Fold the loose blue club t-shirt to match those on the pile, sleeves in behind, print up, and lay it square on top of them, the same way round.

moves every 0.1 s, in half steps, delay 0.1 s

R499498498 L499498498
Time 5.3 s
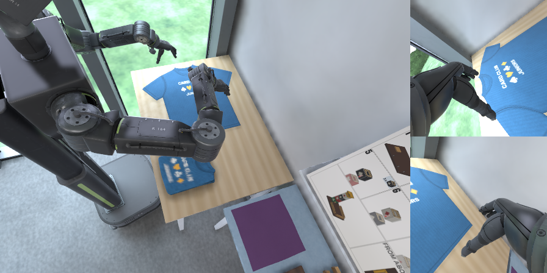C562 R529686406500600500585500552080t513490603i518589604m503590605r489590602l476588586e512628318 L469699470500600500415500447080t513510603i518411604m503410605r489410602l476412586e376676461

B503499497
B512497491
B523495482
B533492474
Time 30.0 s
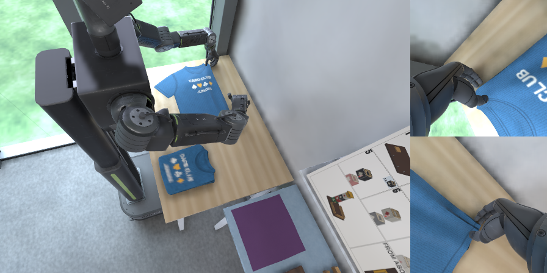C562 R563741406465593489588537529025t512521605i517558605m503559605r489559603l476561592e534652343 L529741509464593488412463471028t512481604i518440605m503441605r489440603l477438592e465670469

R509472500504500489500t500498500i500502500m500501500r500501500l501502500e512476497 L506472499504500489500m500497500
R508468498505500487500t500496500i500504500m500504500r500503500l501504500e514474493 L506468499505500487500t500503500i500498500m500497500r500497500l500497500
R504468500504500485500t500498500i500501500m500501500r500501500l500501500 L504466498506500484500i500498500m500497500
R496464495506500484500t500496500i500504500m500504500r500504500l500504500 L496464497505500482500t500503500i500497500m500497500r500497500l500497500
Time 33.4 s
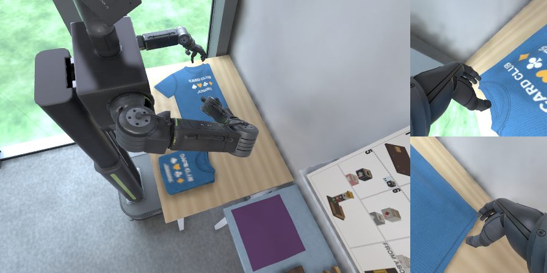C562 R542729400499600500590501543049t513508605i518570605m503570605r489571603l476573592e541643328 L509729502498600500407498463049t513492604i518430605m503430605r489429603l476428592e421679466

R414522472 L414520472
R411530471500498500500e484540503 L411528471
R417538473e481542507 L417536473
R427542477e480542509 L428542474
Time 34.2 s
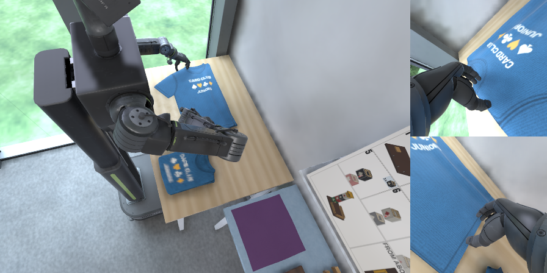C562 R520740393500600500589500545049t513508605i518570605m503570605r489571603l476573592e535656329 L487740494500600500407500463049t513492604i518430605m503430605r489429603l476428592e400678456

R491528495 L491528495
R496524497 L496522495
R497518499 L496516497
R499514498 L499512498
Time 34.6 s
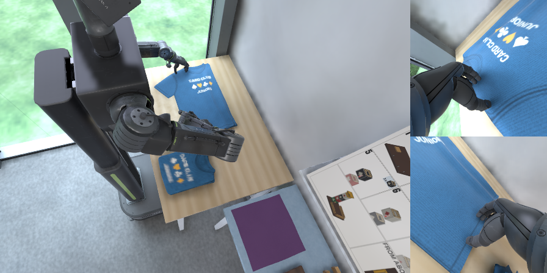C562 R519745392500600500589500545049t513508605i518570605m503570605r489571603l476573592e534658330 L486745494500600500407500463049t513492604i518430605m503430605r489429603l476428592e400678456

hold
Li500499500
Rm500501500
Li500499501m500499501
hold
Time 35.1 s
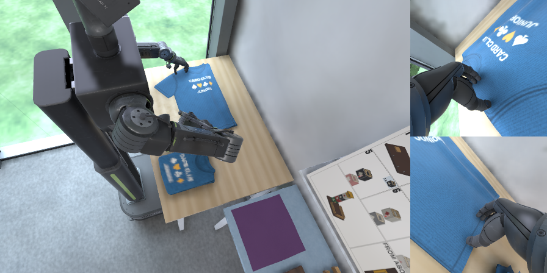C562 R519745392500600500589500545049t513508605i517570605m503571605r489571603l476573592e533659330 L486745494500600500407500463049t513492604i518430605m503430605r489429603l476428592e401679455

Rm501501501
Rt500499500
Rt500502500i500498500m500498501r500498500l500499500 Lt500498500i500501500m500502500r500503500l501502500
R502504499t500507500i500496500m500498500r500494500l500494500 L502504499t500494500i500502500r500506500l501506500
R504504500t501516498i500492499m500496499 L503504501t501486498i500506499m500504499
R506504499t502526495i500487499m500493499 L504504500t502475495i500512498m500507499r500505500l500504500
R507504501t503531491i500483497m500490499r500496500l500497499 L505504502t502469492i499517497m500510499r500504500l500503500
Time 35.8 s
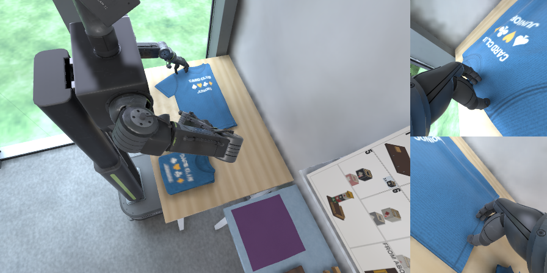C562 R519745393500600500589500545032t513521603i518564605m503567604r489565603l477567592e533659330 L487745494500600500407501463033t514480603i518435605m503434604r489435603l477433592e401679456

R507502501t502524492i500484497m500490499r500494500l500494500 L506502499t502476493i499516497m500510499r500506500l500505500
R506502499t501511496m500491499r500492500l500492500 L504500500t501487496i500512498m500509499r500508500l500508500
R506500499t499499502i500495500m500494500r500492500l500492500 L504500500t500499501i500506499m500506500r500509500l500509500
R506500499t499495503i500497500r500493500l500493500 L506500499t499503502i500504500r500507500l500508500
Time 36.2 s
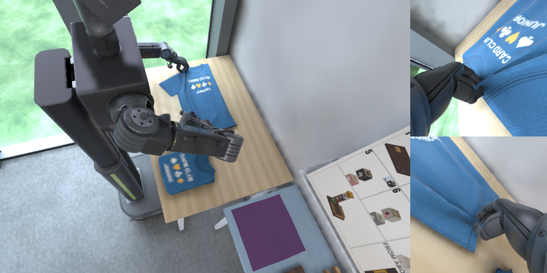C562 R521746393500600500589500545003t515539598i518553603m503557603r489558602l476560592e533659330 L488746495500600500407500463003t515461599i517447603m503444603r489442603l477440592e402679456

R507500501t499494504i500498501m500498501r500495500l500495500 L506500499t499505503i500502500m500502501r500505499
R509500500t499496502r500496500l500496500 L509500500r500504499l500504500
R509500500i500499500r500497500l501497500 L507500501t499503502m500501501
R509502500t500502500i500498500m500498501r500497500l501497500 L507500501t499500500i500503500m500502500r500503500l500502500
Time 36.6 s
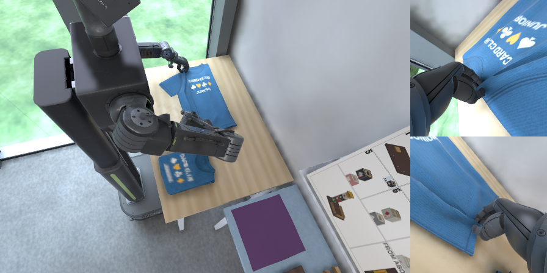C562 R522745394500600500589500545005t514534602i518550604m503553604r489552603l476554592e534659330 L489745495500600500407500463005t514465601i517448604m503447604r489448602l477447592e403680456

R509502500t500507498i500495499m500497500 L507500501t500492497i500506499m500503499l500502500
Rt501511496i499493498m500496499r500498500l500498500 L507502501t501487495i500508498m500504499
R506502499t502519491i499489496m500494498r500498500l500498500 Lt502482491i500511496m500506498r500502500l500502500
Rt502520490i499488495m500494498l500498500 L504500500t502482491i499511496
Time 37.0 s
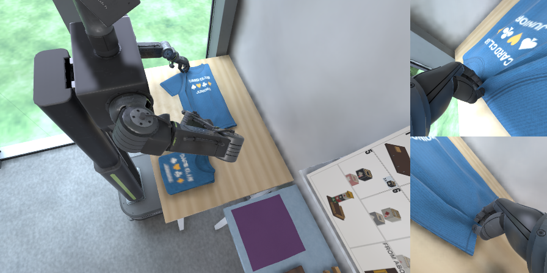C562 R523745394500600500589500545001t514535602i517549604m503550604r489549602l477550592e534658330 L490745495500600500407500463001t514463601i518451604m503450604r489451602l477449592e404680457

Rr500498500 Lt502481490i499512495m501506498r500502500l500502500
Rt503520490i500487495m500494498l500498500
Ri500486495r500498500 Li500513495m501506498r500502500l500502500
Rt503521489l500498500 Lt502481490i500514495m500507498
R501502497m501493498r500498500
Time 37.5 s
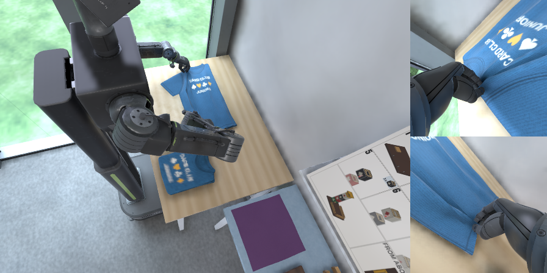C562 R523745394500600500589500545000t514536602i519549605m503549604r489546602l477548592e534658330 L491745496500600500407500463000t514463601i517451604m504451604r489453602l477452592e405680457

Ri498485494 Lr500501500l500501500
Rt502522489l500499500 Lt502480489i499515494m500507497r500502500l500501500
Rt502522488m500493497r500499500l500499500
Ri499484494 Ll500501500
Rt503523488r500499500l500499500
Rm501493497l500499500
Ri498484493m501492497r500499500 Lm501507497
R499502498l500499500
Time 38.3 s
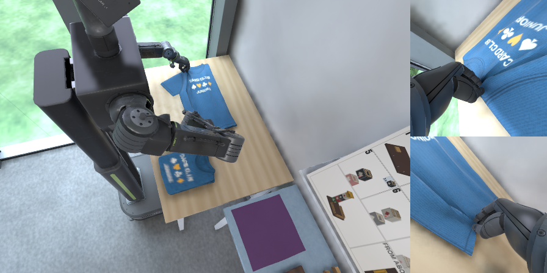C562 R523745394500600501589500545000t514536602i518549605m503548605r489544603l477545592e534658330 L491745495500600500407500463000t513463601i516451604m503452604r489455602l477454592e405680457

R501496497i499483493r500499500 L497494499t503479489
R501488497t504524487 L499486498
R503478496l500499500e508484498 L500476500
R501468497502500499500r500499499e512478497 L502466499i501516494r501501500l500501500
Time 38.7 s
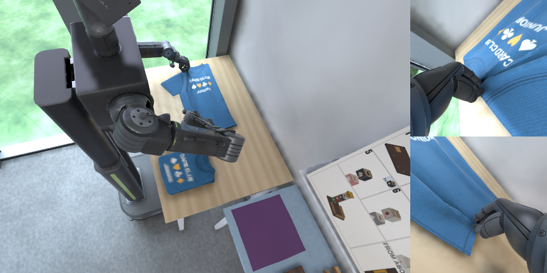C562 R524744394500600500589500545000t515536603i521548605m503548605r489543603l477545592e534658329 L491744496500600500407500463000t513462601i516450605m504452605r489455602l477454592e404680457

R503460496501500497500e514474496 L503460501501500497500m500508497
R505456497t501525487e515472495 L504456500
R508452498501500497500 L507452501501500497500t502478488i498516493r500501500
R510448502503500496500m500492497 L510448502501500497500m500507497l500501500
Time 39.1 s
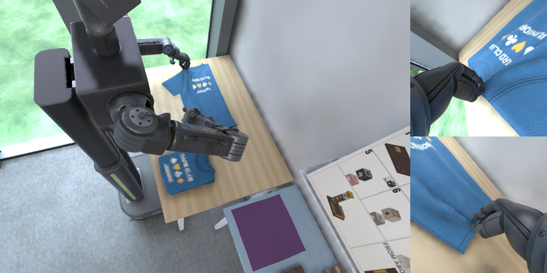C562 R524738394501600501589499545000t515536603i521548606m503548605r489542602l477544592e536654329 L491738496501600501407501463000t515461601i519451605m504454604r490456602l476454592e403678458

R514444502503500496500i495483492m500491496r500499500l500499500 L512444503502500495500i498517493
R519442502502500495500i495482492 L518440505r500501500
R524440504502500495500t502525486e517460494 L522438505502500495500
R528438507504500494500t502525486m501491496e517456494 L529436506503500492500
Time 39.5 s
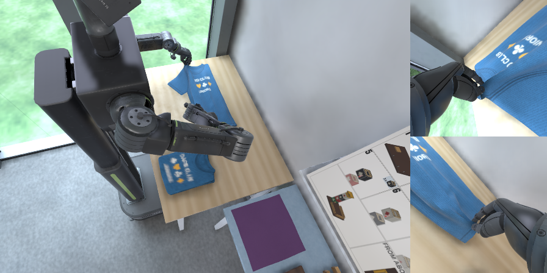C562 R527729395503600502589496545000t514537603i519549606m503547605r489542602l477543592e539650327 L494730497503600501407503463000t515460601i520451606m503454604r490457602l476455592e402677460

R533440509504500494500e515456495 L535438508503500492500m501506497l501501500
R536440510503500492500i500480492e514458493 L537440509503500492500
R540444510505500491500e513460494 L540442510503500492500
R544444510505500491500r500499500l500499500 L543444513503500492500
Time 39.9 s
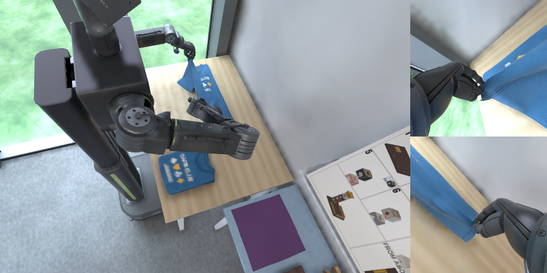C562 R533719397507600504589491545000t513537603i517549606m503546605r489541602l477543592e542641326 L500719499507600503408508463000t515460601i521451606m504454604r490457602l477456592e405676463

R550448512505500491500 L549446515505500491500
R553450515505500491500t504526486 L553450515504500489500
R558456515505500491500 L556454516504500489500
R558460515505500491500 L558460515504500489500
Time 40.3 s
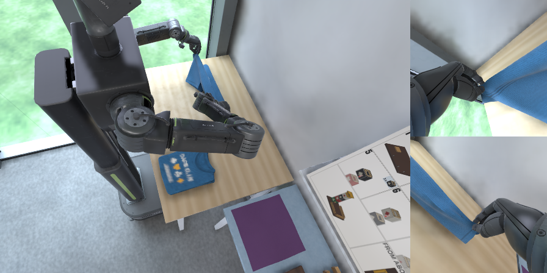C562 R542711400512599507588486545000t513537603i517549606m503546605r489541602l476542592e543636324 L509711502512599505408513463000t515460601i521451606m504454604r490457602l477456592e412676467

R558466515505500491500i499480491m501491496e505472497 L558466515505500491500
R556470516505500491500r500499500 L555470514505500491500
R553474515505500491500 L553474515505500491500
R552478513505500491500t502526485i496480491l500499500 L553476515504500489500
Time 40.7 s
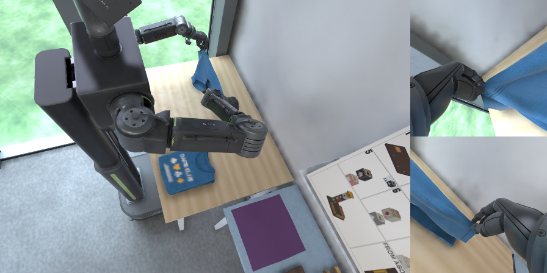C562 R550707402516598509588482545000t515537603i521548606m502546605r489540602l476542592e544633324 L517707504516598507409518463000t515460601i521451606m504454604r490457602l477456592e417676469

R550482512505500491500 L551480514
R550484512505500491500 L548482513503500492500
R545486512503500492500e501492506 L544486510503500492500
R543488511503500492500e501492506 L540488510503500492500
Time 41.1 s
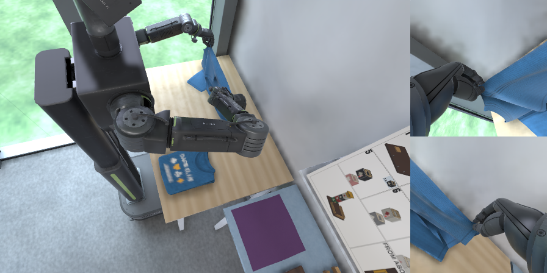C562 R558704405520597511587477544000t513538603i517549606m502546605r489540602l476541592e544631324 L526704507520598508410522463000t515460601i521451606m504454604r490457602l477456592e425677470

R537492509504500494500e501492511 L537490509503500492500
R532494507504500494500e500498509 L533492509504500494500
R527496505 L528494507
R522496505 L522494505503500496500
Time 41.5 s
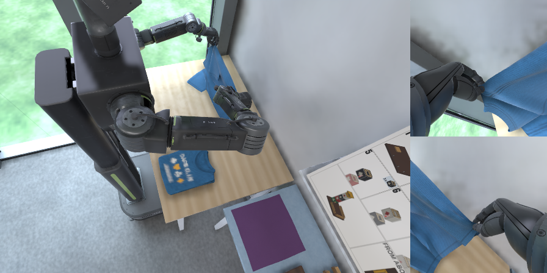C562 R565703407523596512586474544000t513538603i517549606m502545605r489540602l476541592e544630325 L532703509524597510410526464000t515460601i521451606m504454604r490457602l477456592e430677471

R514498502501500497500 L514496502
L506496499501500497500
R501498497 L501498497
hold
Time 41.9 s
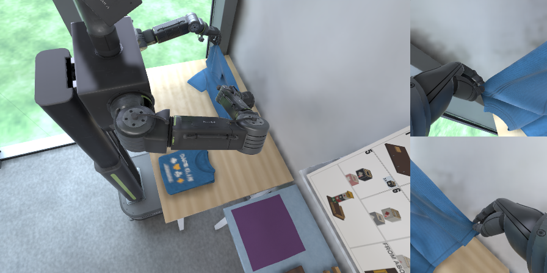C562 R567702408525596513586472544000t513538603i517549606m502545605r489540602l476541592e544630325 L534703510525596510411527464000t515460601i521451606m504454604r490457602l477456592e433677471

hold
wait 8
R491500495502500499500 L491500495
R481502493 L481502493501500497500
R473504489503500496500 L473504489503500496500
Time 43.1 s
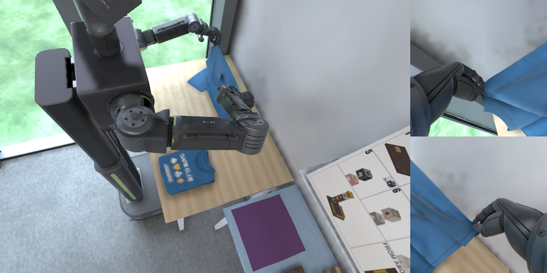C562 R567703408525596513586472544000t513538603i517549606m502545605r489540602l476541592e544630325 L534703510525596510411527464000t515460601i521451606m504454604r490457602l477456592e433677471

R467506487 L467504487502500495500
R463508486502500495500 L463506486502500495500
R460510485504500494500e497516499 L460510485502500495500
R457514485504498494500e497516499 L456514485504500494500
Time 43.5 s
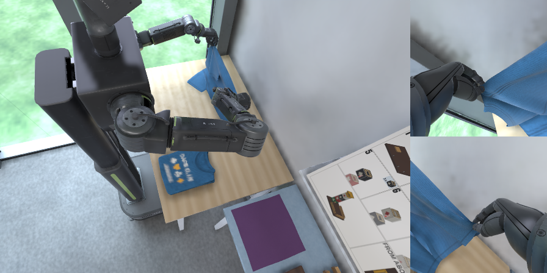C562 R562704406527595514585470543000t513538603i517549606m502545605r489540602l476541592e544633324 L529704508528595511412530464000t515460601i521450606m504454604r490457602l477456592e426678469

R455518484504498494500 L455516484504500494500
R452520483504498494500 L452520483504500494500
R449524482 L450524483502500495500
R449530482503498496500 L449528482
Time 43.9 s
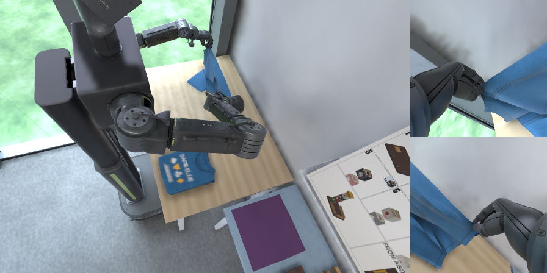C562 R556706404530594516584466543000t513538603i517549606m502545605r489540602l476541592e543635324 L523706506531594513413533465000t515460601i521450606m504454604r490457602l477456592e419679466

R450532483503500496500e492532506 L449532482500500496500
R452538483503500496500e491532509 L452536483
R453540484501498497500e488536508 L453538484501500497500
R457542485501498497500e484548499 L456540485503500496500
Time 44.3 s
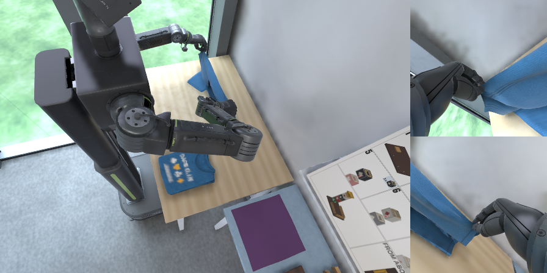C562 R548711402532593517583464543000t513538603i517549606m502545605r489540602l476541592e542640324 L515711504533593513413536465000t515460601i521450606m504454604r490457602l477456592e411680462

R460542485501498497500e481558487 L460542485
R463540486501498497500e477562480 L463540486
R467538487e473564475 L465538487
R470536488502496499500e472558473 L470534488
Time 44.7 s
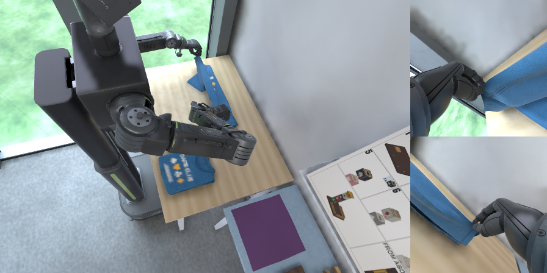C562 R542718400533593518582463544000t513538603i517549606m502545605r489540602l476541592e539649323 L509718502534593514414537465000t515460601i521450606m504454604r490457602l477456592e406680458

R473534489e472554473 L473534489
R475530489e474546477 L476528491
R480526490500498500500e478538482 L479524492
R486516493e486524489 L486516493
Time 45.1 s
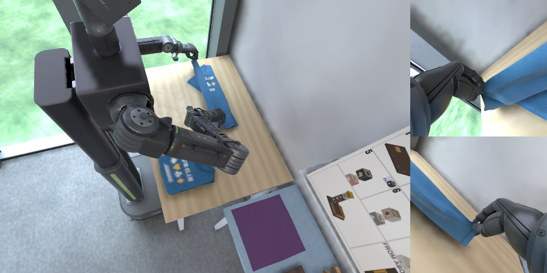C562 R537724398532593519581462545000t513538603i517549606m502545605r489540602l476541592e535658319 L505724500535593514414537465000t515460601i521450606m504454604r490457602l477456592e402679456

hold
hold
hold
hold
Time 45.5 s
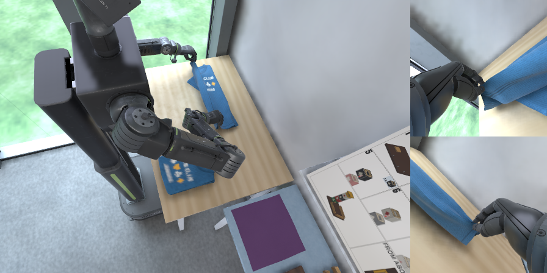C562 R536726398532593519581463546000t513538603i517549606m502545605r489540602l476541592e533661317 L503726500535593514414537465000t515460601i521450606m504454604r490457602l477456592e401679456

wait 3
R496506497 L495506498
R494516496e486520493 L492514497
R489526494e476534487 L489524494
R484532494e469542481 L486530493
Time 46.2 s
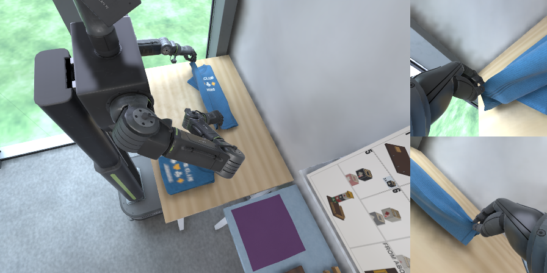C562 R536727398532593519581463546000t513538603i517549606m502545605r489540602l476541592e533661317 L503727500534593514414537465000t515460601i521450606m504454604r490457602l477456592e401679456

R481536491e464546479 L481534491
R475536489502498499500e460548477 L475536489
R471538489e458548476 L471536489
R465538487502496499500e456546476 L466538489
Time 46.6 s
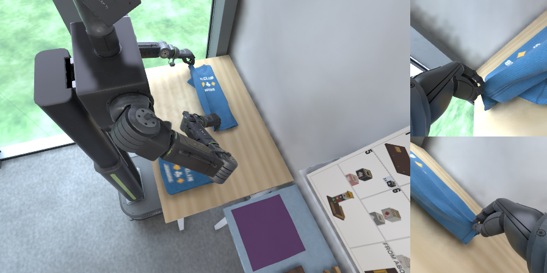C562 R533732397532593519581463546000t513538603i517549606m502545605r489540602l476541592e527668314 L500732499535593514414537465000t515460601i521450606m504454604r490457602l477456592e400679455

R465536486e451544476 L464536488
R465536486e450542477 L463534486
R465532486e450540479 L465530487
R467528487e451538481 L465528487
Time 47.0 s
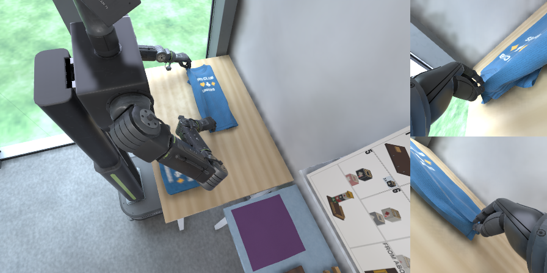C562 R528738395532593520580462547000t513538603i517549606m502545605r489540602l476541592e520676310 L495738497535593514414537465000t515460601i521450606m504454604r490457602l477456592e397677455

R470524488e457532483 L471524489
R473520490e463524486 L473518490
R481512493500500500500e476516491
hold
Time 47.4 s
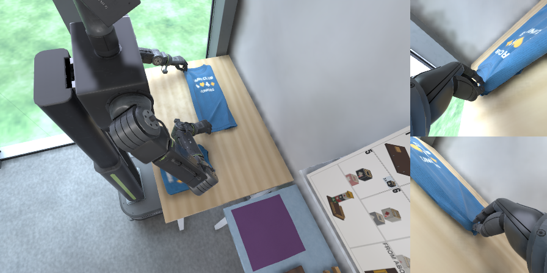C562 R523743393532593520580462547000t513538603i517549606m502545605r489540602l476541592e513681307 L490743496535593514414537465000t515460601i521450606m504454604r490457602l477456592e395676454

L494502496
hold
hold
hold
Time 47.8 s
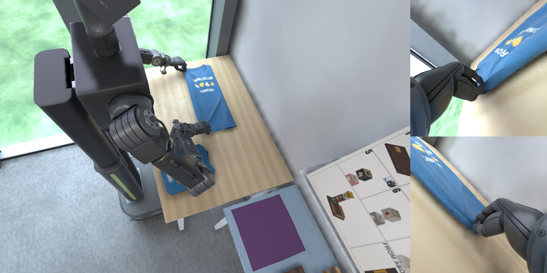C562 R522743393532593520580462547000t513538603i517549606m502545605r489540602l476541592e512682307 L489743495535593514414537465000t515460601i521450606m504454604r490457602l477456592e395676454

L494500496503500492500
Re489506494 L489500494505500487500
L484500494506500484500
R496500497t504525486e482510489 L484498494507500486500t501480489
Rt503519491i499484494m502494497r500502501l500502500e482510489 L489496494t500486494i496514495m500505498r500499500l500498500
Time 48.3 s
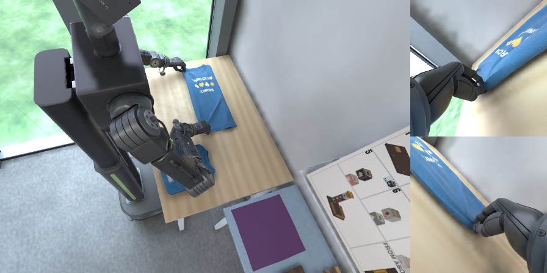C562 R522743393532593520580462547000t513538603i517549606m502545605r489540602l476541592e511682306 L488744495539591516416542466000t515460601i521450606m504454604r490457602l477456592e394674455

R496498497t501505498i500492497m501499499r500506501l500505500 L493496494502500495500t499501500i497506498m500499500r500495500l499494500
R498496496t500492501i501501499m501504500r500508500l500510500e482508491 Lt498511503i498500499m500496501r500493500l500494500
R498496496i502498499m500502500l500507500e482508491 L496494497t498512503i499501499l500494500
R498494496t499487501i501504499m500507500r500509500l500507500e485506492 Lt498516503i499496500m500492501r500492500l500493500
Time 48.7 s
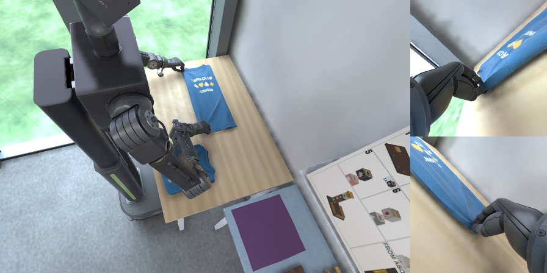C562 R521743393532593520580462547001t513534604i517549606m503548605r489546602l476548592e507684304 L486743494543589517418546467001t514465603i518451605m503452605r490452602l477451592e392673455

R496494497t499493501i500502500m500503500r500504500 L497494499t499507501i499497500m500496500r500496500l500496500
R496494497t500492501i500507500m500507500r500508500l500506500 L497494499t500506500i500494500m500494500r500494500l500494500
R496494497t500499500i500503500m500502500r500503500 L496494497t500501500i500498500m500499500r500498500l500498500
R496494497t500496500i500506500m500506500r500506500l501507500 L496494497t500504500i500495500m500496500r500495500l500494500
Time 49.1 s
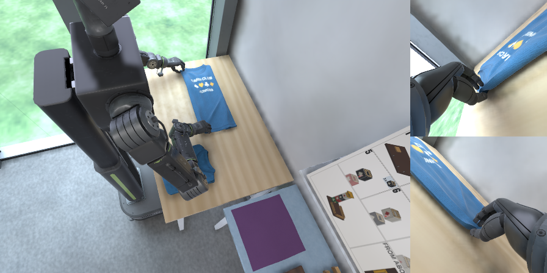C562 R521742393532593520580462547016t512524605i518553605m503553605r489553602l476554592e506685304 L486743494543589517418546467017t512476605i517446605m503446605r490446602l477445592e392673455

R496494497t500499500i500502500m500501500r500502500l501503500e490504493 L498494496t500502500i500498500m500498500r500498500l500497500
R496494497t500495500i500505500m500505500r500505500l500505500 L496492497t500505500i500495500m500495500r500495500l500495500
R496494495t500498500i500501500m500501500r500502500l500502500 L496492495t500502500i500498500m500498500r500498500l500498500
R491490495500498500500t500495500i500505500m500505500r500505500l500505500 L491488495501500502500t500504500i500496500m500496500r500495500l500496500
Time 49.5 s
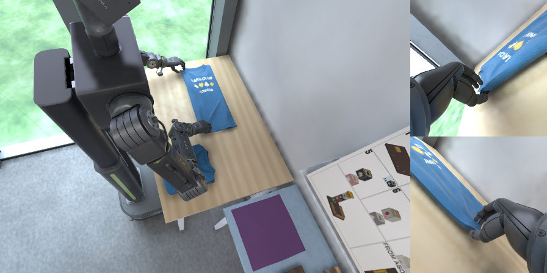C562 R521742393532593520580462547021t512522605i518557605m503556605r489557602l477559592e505685303 L486742494543589517418547467023t512478605i518443605m503443605r490443602l477441592e391673455

R489484494498498501500t500499500i500501500m500502500r500501500l500501500e490502487 L489484494498498505500t500502500i500498500m500498500r500498500l500498500
R484478494497494504500t500495500i500505500m500505500r500505500l500505500 L486478493495498509500t500504500i500496500m500496500r500496500l500496500
R481472493496492506500t500498500i500501500m500501500r500501500l500501500 L485472492495496513500t500502500i500498500m500498500r500499500l500498500
R483470492495490509500t500495500i500505500m500505500r500505500l500505500 L485468492494494516500t501505500i500496500m500496500r500496500l500496500
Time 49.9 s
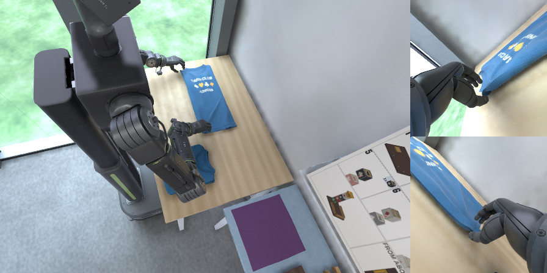C562 R519739392531593519579464549031t512518605i518561605m503561605r489562602l477563592e504685301 L484739494540590516417543465031t512482605i518439605m503438605r490438602l477436592e389672452

R485468492495490509500t500498500i500501500m500501500r500501500l500501500 L487464491492492517500t501502500i500498500m500498500r500498500l500498500e488526437
R490466493493486510500t500495500i500505500m500505500r500505500l500505500 L488462488491488519500t500505500i500496500m500496500r500496500l500496500e500536425
R496462495492482511500t500498500i500501500m500501500r500501500l500501500 L491460486490482520500t500502500i500498500m500498500r500498500l500498500e512544417
R501460497489478514500t501495500i500505500m500505500r500505500l500505500 L495458485490478522500t500504500i500496500m500496500r500496500l500496500e525548417
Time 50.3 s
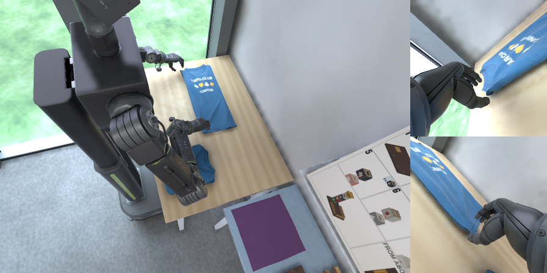C562 R517734391525595518578469555038t512514605i518565605m503565605r489565602l477567592e507682298 L482734492531594514415534460039t513486605i518435605m503435606r490435602l477433592e388677441

R502458499489476514500 L497458484490474522500t500503500
R502468499492482511500 L499468487492480517500
R500480500494488507500t500499500
R500492500
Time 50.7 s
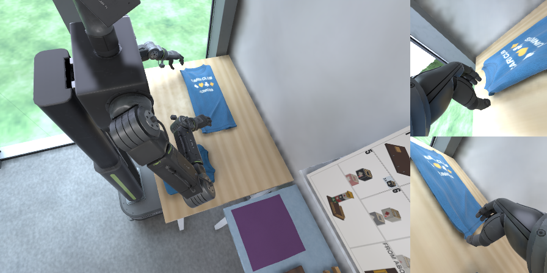C562 R517729391517597515573477565045t513510605i518568605m503569605r489569602l477571592e512679297 L481729490520597512417523449045t512489605i518432605m503432606r490432602l477430592e392682433

L497496499
R499498498500500500500
hold
hold
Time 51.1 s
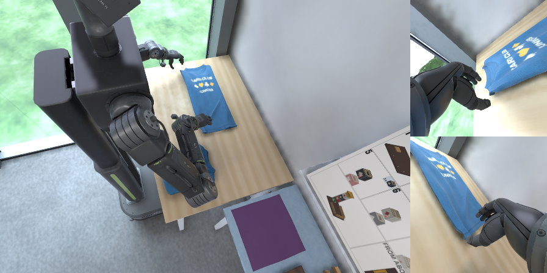C562 R517728391515598514572479567046t513510605i518569605m503569605r489569602l477571592e513678296 L481728490518598512418521447045t512490605i518432605m503432606r490431602l477430592e392683432

L501498497
R499500498 L504500498 B500500502
R500500496500502500500 L507500497500502500500 B500499505
R501500493500504500500 L511500495 B500499507
R501500488 L514498493500504500500 B500499508
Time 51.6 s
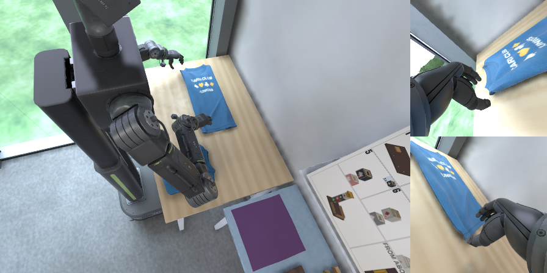C562 R517728392515598515571479567046t513510605i518569605m503569605r489569602l477571592e513678297 L481728490517598512418521447045t512490605i518432605m503432606r490431602l477430592e392683431

R501500488500506500500 L519498493500504500500 B500498509
R502498486500506500500 L522498494500506500500 B500498511
R501498484500506500500 L527498492500508500500 B501498513
R503498483500508500500 L529498491500508500500 B501498514
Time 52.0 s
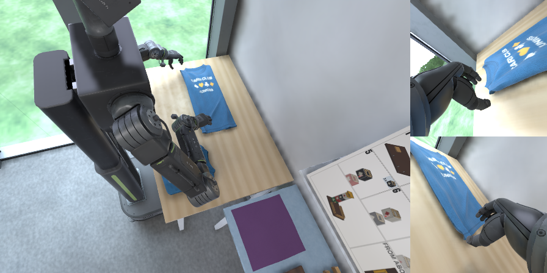C562 R517728392515598514571479567046t513510605i518569605m503569605r489569602l477571592e515678297 L480728490517598512418521446045t512490605i518432605m503432606r490431602l477430592e392684431

R505500482500508500500 L533498491500508500500 B500498516
R506500480500510500500 L535498490500508500500 B500498517
R504500476500510500500 L537498489500510500500 B500497518
R504500476500510500500 L539498489500510500500 B500497520
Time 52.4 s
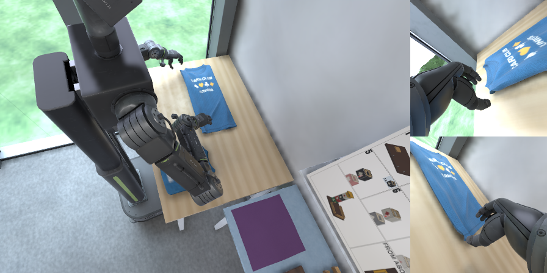C562 R517728392515598515571479567046t513510605i518569605m503569605r489569602l477571592e518678298 L480728490517598512418521446045t512490605i518432605m503432606r490431602l477430592e392685430

R504500476502510499500 L542498487500512500500 B500497521
R505500473500512500500 L545498488500512500500 B500497521
R507498472500512500500e500496485 L547498487500512500500 B501496522
R507498472500512500500e500494485 L549498486499512498500 B501496523
